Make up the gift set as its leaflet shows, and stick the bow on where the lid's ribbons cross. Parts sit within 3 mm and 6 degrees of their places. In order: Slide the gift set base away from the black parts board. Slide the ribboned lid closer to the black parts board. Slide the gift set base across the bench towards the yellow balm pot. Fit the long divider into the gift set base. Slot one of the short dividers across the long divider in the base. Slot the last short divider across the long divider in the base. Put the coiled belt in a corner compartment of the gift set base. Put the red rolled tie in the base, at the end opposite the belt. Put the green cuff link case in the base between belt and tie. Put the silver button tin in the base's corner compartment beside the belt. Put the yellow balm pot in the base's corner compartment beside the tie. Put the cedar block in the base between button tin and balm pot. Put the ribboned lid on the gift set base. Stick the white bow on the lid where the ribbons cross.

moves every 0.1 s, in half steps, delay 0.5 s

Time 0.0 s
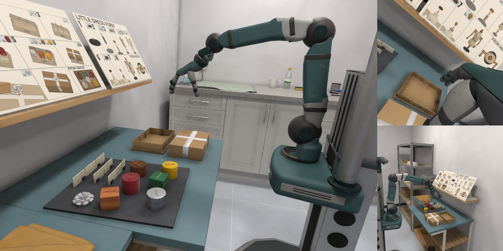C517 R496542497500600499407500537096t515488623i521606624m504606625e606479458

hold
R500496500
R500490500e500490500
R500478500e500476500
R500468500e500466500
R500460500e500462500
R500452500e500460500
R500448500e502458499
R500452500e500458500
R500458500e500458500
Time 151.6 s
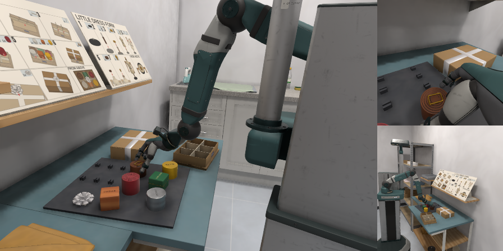C517 R460599438447581475458500591052t515500625i515591626m506543575e527475413

Rt500501500i500499500
Rt500505499i500495499m500500498
Rt500509499i501491499m500500497
Rt500511499i501490499m500500497
Rt501511499i501489499m500500497
Rt501511499m500500497
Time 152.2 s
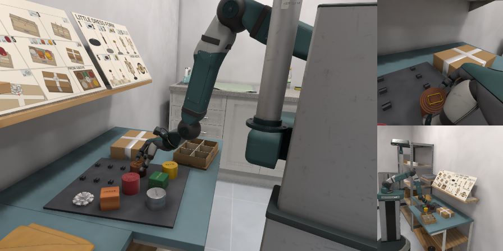C517 R460599438447581475458500591037t515511625i515583626m506543574e527475414

Rm500500497
Ri501489499m500500497
R502494499m500500497
R502476496
R504456492m500500497
R510446484500498500500
R515448474500496500500
R520458462500494500500m500501498
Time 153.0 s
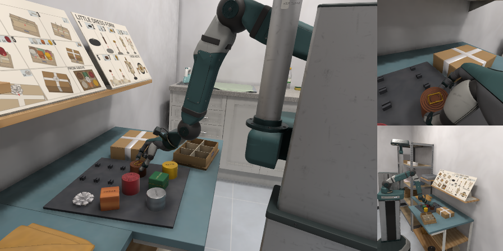C517 R460599438447581475458500591033t515514624i515581625m506544567e527475414

R526466453500494500500
R529474442500492500500
R533480436500490500500
R531488440500492500500
R523496452500494500500
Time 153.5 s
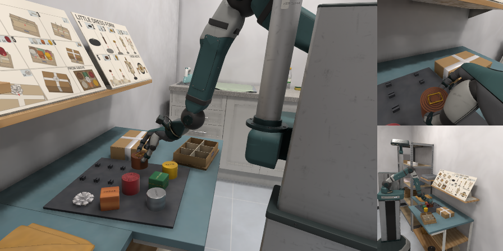C517 R463588434447581474457500590034t515514624i515581625m506544564e531465410

R511500473499496498500
hold
hold
hold
hold
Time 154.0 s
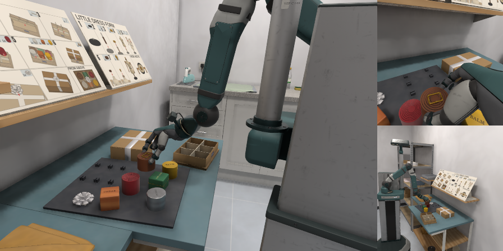C517 R471583419449581471450500587034t515514624i515581625m506545563e535457404

hold
B504500500
B513500500
B526500500
R503498503 B539500500
B549500500
B557500500
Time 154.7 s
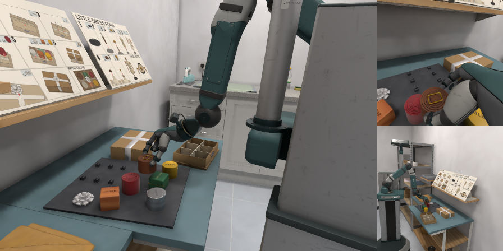C517 R472583417450581470449501586034t515514624i515581625m506545563e535457402

B563500500
B565500500
B564500500
B560500500
B553500501
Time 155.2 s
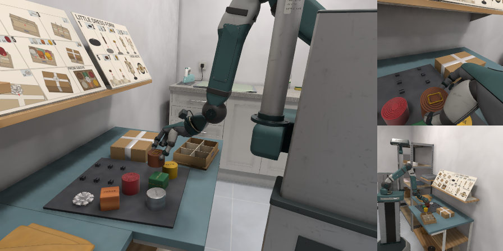C517 R479583431450581470449501586034t515514624i515581625m506545563e542456416

Rt502511499 B544500501
B533500500
B520500500
hold
hold
